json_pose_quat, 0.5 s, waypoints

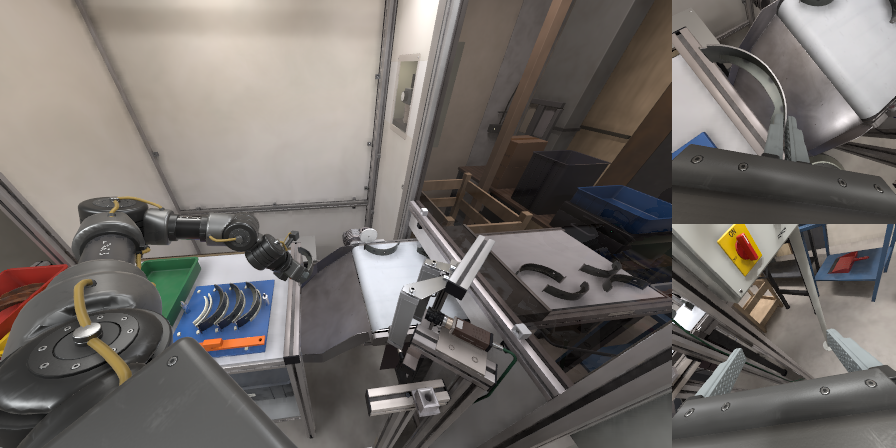R 292 -392 70, 86 1 -50, -14 -96 -25, 110. L 486 430 123, 54 -8 -84, -15 -99 0, 5. Base. Head 34 36. Camera 123 50 695, 67 46 -58, 56 -83 0
{"right": {"position": [0.292, -0.392, 0.070], "rotation": [0.076, -0.858, 0.123, -0.493], "gripper": 0.110}, "left": {"position": [0.486, 0.430, 0.123], "rotation": [0.023, 0.956, -0.070, 0.284], "gripper": 0.005}, "base": [0.000, 0.000, 0.000], "head": [0.600, 0.620]}

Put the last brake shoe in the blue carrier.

{"right": {"position": [0.292, -0.393, 0.070]}, "left": {"position": [0.325, 0.541, 0.128], "rotation": [0.022, 0.956, -0.070, 0.285], "gripper": 0.000}, "head": [0.598, 0.621]}
